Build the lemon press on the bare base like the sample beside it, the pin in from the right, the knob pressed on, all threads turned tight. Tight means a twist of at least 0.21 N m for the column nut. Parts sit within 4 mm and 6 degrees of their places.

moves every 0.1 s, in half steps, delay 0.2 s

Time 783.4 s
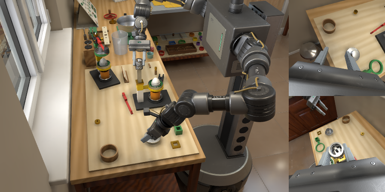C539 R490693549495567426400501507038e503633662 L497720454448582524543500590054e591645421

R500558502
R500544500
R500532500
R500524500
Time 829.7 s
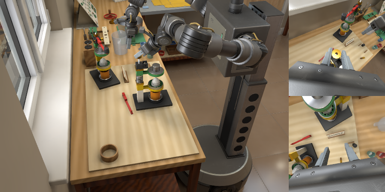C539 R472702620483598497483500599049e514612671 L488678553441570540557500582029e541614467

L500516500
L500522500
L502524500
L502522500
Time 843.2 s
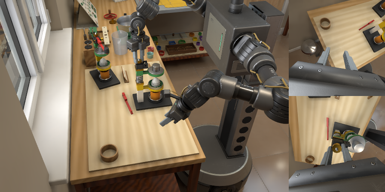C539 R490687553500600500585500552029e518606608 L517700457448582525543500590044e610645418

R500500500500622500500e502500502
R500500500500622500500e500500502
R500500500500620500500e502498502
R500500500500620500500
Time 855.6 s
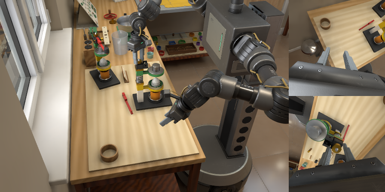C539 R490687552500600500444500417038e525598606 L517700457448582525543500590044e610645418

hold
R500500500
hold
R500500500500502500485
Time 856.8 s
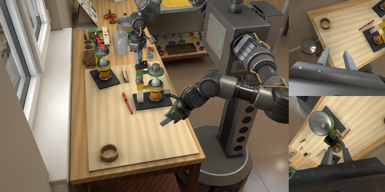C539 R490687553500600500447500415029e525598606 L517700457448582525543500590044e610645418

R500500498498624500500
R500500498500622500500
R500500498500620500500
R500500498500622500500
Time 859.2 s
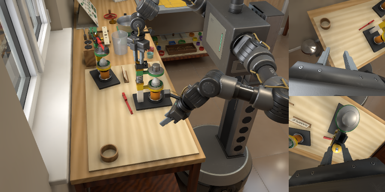C539 R490688553500600500569500427029e517606608 L517700457448582525543500590044e610645418

hold
hold
R500500500500500500510
R500500500500500500509
hold
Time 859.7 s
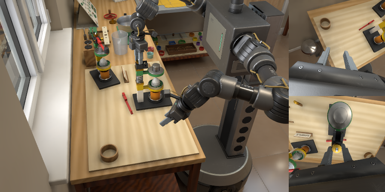C539 R490688553500600500550500413029e516608609 L517700457448582525543500590044e610645418

hold
R500500500500474500500
R500500500500428500500
R500500500500392500500e517474498
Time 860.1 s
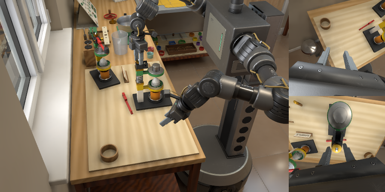C539 R490688552500600500550500413038e516608608 L517700457448582525543500590044e610645418

R500498500500378500500
R502498500500378500500
R502498500500378500500e521474497
R500500502500378500500
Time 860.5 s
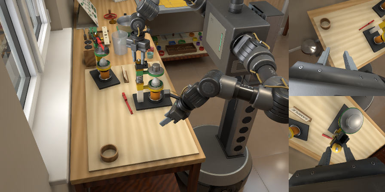C539 R490688552500600500592500460038e519604608 L517700457448582525543500590044e610644418

R498500502500378500500
R500500500500378500500
R502500500500378500500e508490500
R500498500498378500500e499498504
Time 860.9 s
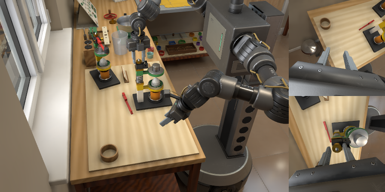C539 R490688552500600500590500543038e523600606 L517700457448582525543500590044e610645418

R500500502498376500500e497502503
R500500502500376500500e502498500
R500500502500376502500e502498498
R500498500500376502500e498500500
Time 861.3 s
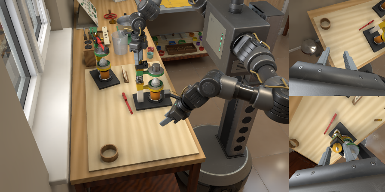C539 R490688552500600500528500596038e524598606 L517700457448582525543500590044e610645418

R500500500500376500500e498504502
R500500500500376500500e498502500
R500500500500376500500e502498498
R500498500500376500500e502498498
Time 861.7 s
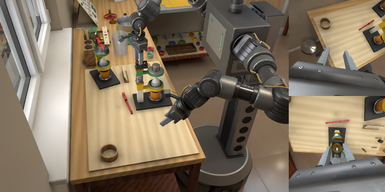C539 R490688552500600500446500584038e524598606 L517700457448582525543500590044e610645418

R502500500500376500500e500500500
R500500500500376500500e498502502
R500500502500376500500e500498500
R500500502500404500500e500500502
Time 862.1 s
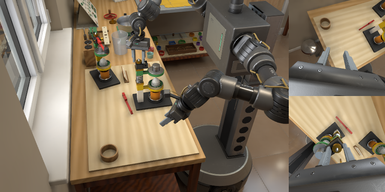C539 R490688552500600500401500513038e524598606 L517700457448582525543500590044e610645418

R500500500500448500500
R500500500500484500500
hold
hold
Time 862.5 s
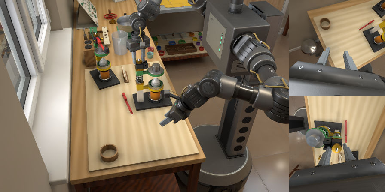C539 R490688552500600500413500450038e524598606 L517700457448582525543500590044e610645418

R500500502500502500485
hold
hold
hold
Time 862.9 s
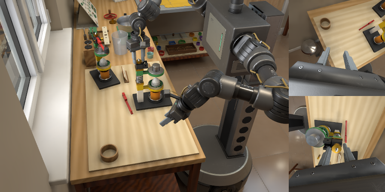C539 R490688552500600500413500450031e524598606 L517700457448582525543500590044e610645418

R500500500500508500500
R500500500500546500492
R500500500500590500500
R500500500500616500500
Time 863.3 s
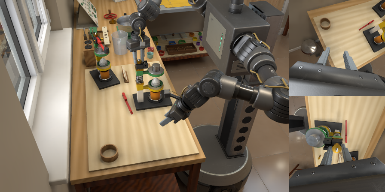C539 R490688553500600500411500454029e524598606 L517700457448582525543500590044e610645418

R500500500500622500500
R500500500500622500500
R500500500500622500500
R500500500500622500500e485520505
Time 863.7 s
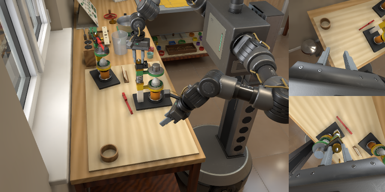C539 R490688553500600500405500531029e520603607 L517700457448582525543500590044e610645418

R500500500500624500500e491512502
R500500500500624500500e498504502
R500500500500622500500e504496499
R500500500500622500500e503496497
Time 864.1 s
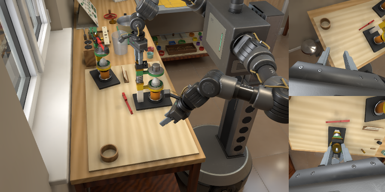C539 R490688553500600500460500592029e517607608 L517700457448582525543500590044e610644418

R500500500500622500500e500500500
R500500500500624500500e500500500
R500500500500624500500e500498498
R500500498500624500500e498502498
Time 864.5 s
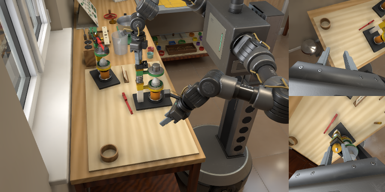C539 R490688553500600500542500591029e517606609 L517700457448582525543500590044e610645418

R500500498500622500500e498502498
R500500498500624500500e500500498
R500500500500616500500e500502500
R500500500500576500500
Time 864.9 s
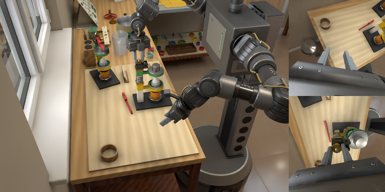C539 R490688552500600500596500528029e517607609 L517700457448582525543500590044e610645418

R500500500500532500500
hold
hold
hold
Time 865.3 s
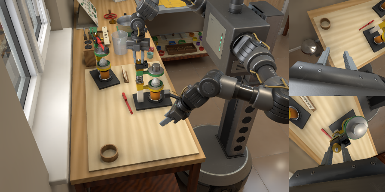C539 R490688552500600500599500484027e517607608 L517700457448582525543500590044e610645418

R500500500500522500500e504494501
R500500500500540500500
R500500500500534500500
hold
hold
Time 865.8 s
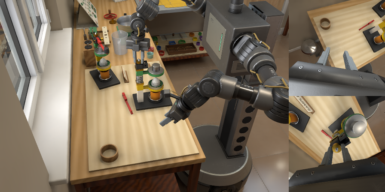C539 R490688552500600500596500471027e517607608 L517700457448582525543500590044e610645418

hold
R500500500500502500516
R500498500
hold
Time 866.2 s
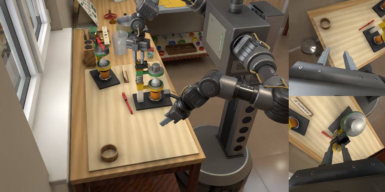C539 R490688552500600500594500466027e517607608 L517700457448582525543500590044e610645418

hold
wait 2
R500484502
R502460502
R502450525500492502500e517458526
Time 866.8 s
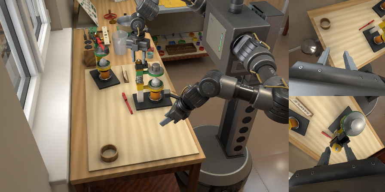C539 R490688552500600500594500465043e517607608 L517700457448582525543500590044e610645418

R503464566500478508500
R502494607501462513500
R502528626503450515500
R502552628506442518500
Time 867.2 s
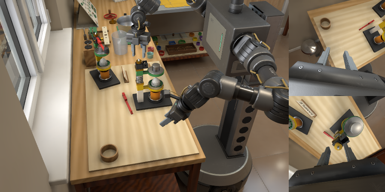C539 R490680557497600500596503471043e519600614 L517701457448582525543500590044e610645418

R503566622508438518500e490504608
R504572616512434519500
R505574614516432522500
R503578613519430523500
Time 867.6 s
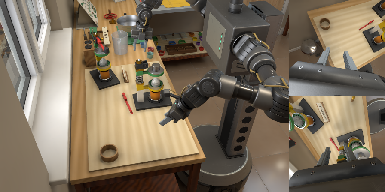C539 R490689583485599500598515510043e516599639 L517700458448582525543500590044e610645418

R500580615521430523500
R499582613524432522500e480560578
R498582608526432522500e479576583
R499586604528434521500e481588582
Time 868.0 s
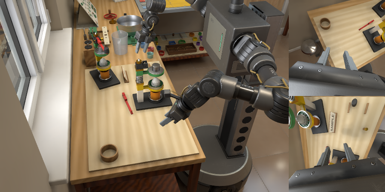C539 R491704605470595501579525556043e514605655 L517700457448582525543500590044e610645418

R496588606530438521500e487612593
R495590603530444521500e499624602
R493590601530448519500e520636617
R493588593529454517500e542632620
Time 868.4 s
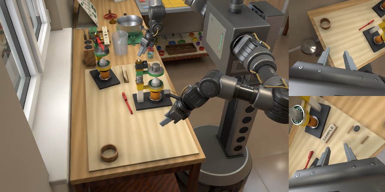C539 R491721626456590501542520589043e510623673 L517700457448582525543500590044e610645418

R490580580524464514500e560616616
R489560557516476512500e558578587
R490540537510486509500
R492520517505492503500
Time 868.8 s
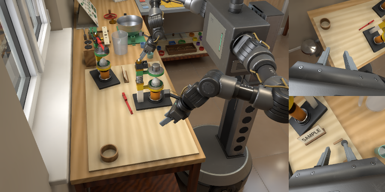C539 R489739645446584502510505599043e517648696 L517700458448582525543500590044e610644418

hold
hold
hold
hold
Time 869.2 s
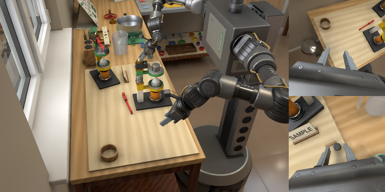C539 R488745650443582502503500600043e523654704 L517700457448582525543500590044e610644418

R492524500500500502494
R485546501
R483552502
R485540501
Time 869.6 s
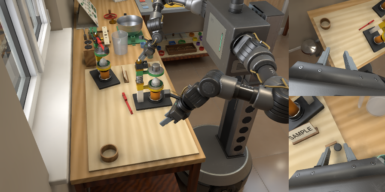C539 R487748650443582502503500600043e524656704 L517700457448582525543500590044e610644418

R494522501
hold
hold
hold
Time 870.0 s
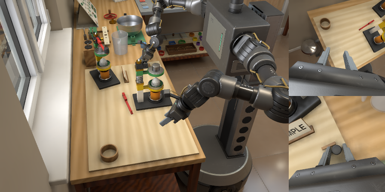C539 R485755650442582502503500600037e525662705 L517700457448582525543500590044e610644418

R500500500
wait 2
R500500500500500500480
hold
R500500500
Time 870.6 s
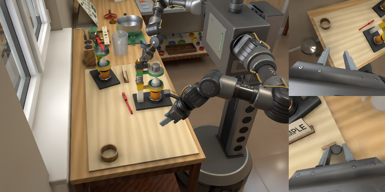C539 R485754650442582502503500600037e525662705 L517700457448582525543500590044e610644418

hold
R499486494
R495460485500498500500
R486432462500492498500e469450466
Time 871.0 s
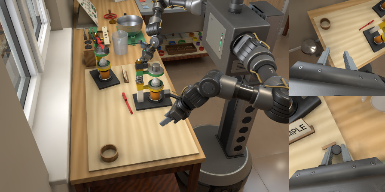C539 R485754650442582502503500600027e525662705 L517700457448582525543500590044e610644418

R479414432501486496500e448428439
R469404409501482496500e440416421
R466402396501480496500
R465406392503478497500
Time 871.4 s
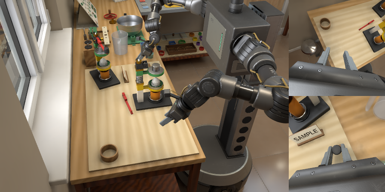C539 R483743643443582499498500600027e519654699 L517700458448582525543500590044e610645418

R464410389503476497500
R464414387501474496500
R464418381499472496500
R462426379498470498500e483452429
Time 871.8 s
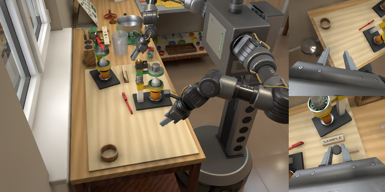C539 R476724622446584492483499599027e510638682 L517700457448582525543500590044e610645418

R459432374500468498500e483458420
R459440372500468500500e484468416
R458452367498470500500e485482414
R456470367498470502500e484496408
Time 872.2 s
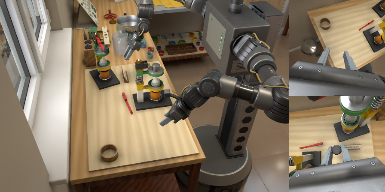C539 R468709598451585481464499593027e506628667 L517700457448582525543500590044e610644418

R457490365498470502500
R458516367498470502500
R459544372498472502500
R462576387497472503500
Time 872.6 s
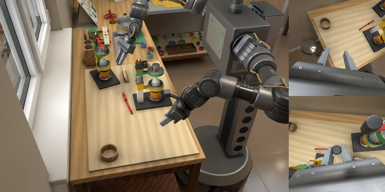C539 R459702571456585471445500583027e503626648 L517700457448582525543500590044e610645418

R468602407495474505500
R476620427495476505500
R482632445495478505500
R488626460497480503500
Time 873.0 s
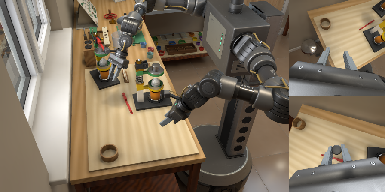C539 R452715547462584462429501571027e500639629 L517701457448582525543500590044e610645418

R493612476497484503500
R495588485499488504500
R497564495500494502500
R498544498500496502500
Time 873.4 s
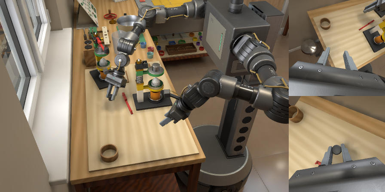C539 R449739537467582454420501560027e501658619 L517700457448582525543500590044e610645418

R500532500
R500520500
hold
hold
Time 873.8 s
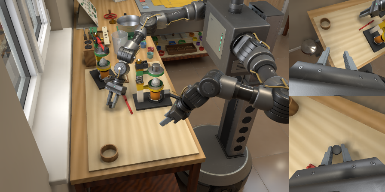C539 R449749536467582453418500557027e503666616 L517700457448582525543500590044e610645418

hold
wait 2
R498510502
R498518502502500500500
R500522502
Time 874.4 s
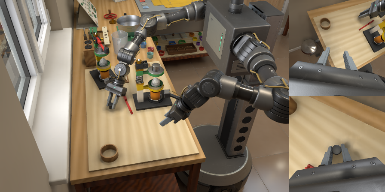C539 R449750536467582453418500557027e503667616 L517700457448582525543500590044e610645418

R500516500
R502510500
R500504500
R500500502
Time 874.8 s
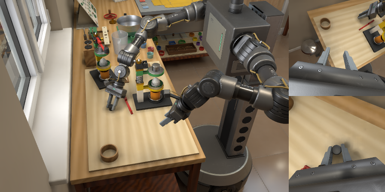C539 R448754536467582454418499557027e504669614 L517700457448582525543500590044e610645418

hold
hold
R500500502500500500515 L500500500500500500508
hold
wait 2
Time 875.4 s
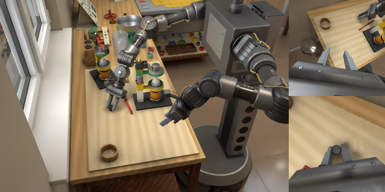C539 R448754536467582453418499557027e504669614 L517700457448582525543500590044e610645418

hold
R500498500
R503484503 L491500512
R508458510e488458524 L472500535498500498500
R510424519500500498500 L449506560497502495500
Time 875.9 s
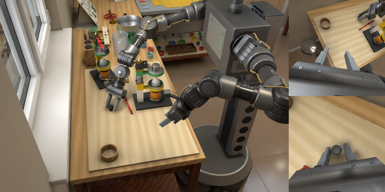C539 R448754536467582453418499557042e504669614 L517700457448582525543500590052e610645418

R510394527503500497500 L432516583495504493500
R509374531505502495500 L421528597494504492500
R510364537506502493500 L418536600494504490500
R513364544506504493500 L418542598494504490500e353476569
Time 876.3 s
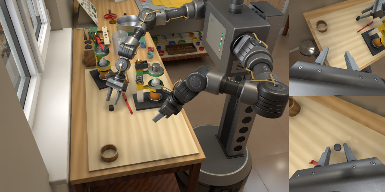C539 R450741539467583454418499557042e501658621 L508702468451584524544500590052e595639420

R513368552508504492500 L419544596494506490500
R514372563508504492500 L418546598492506490500
R516376573509504490500 L420550599492506488500
R517384586510506490500e524408559 L418554598492506488500
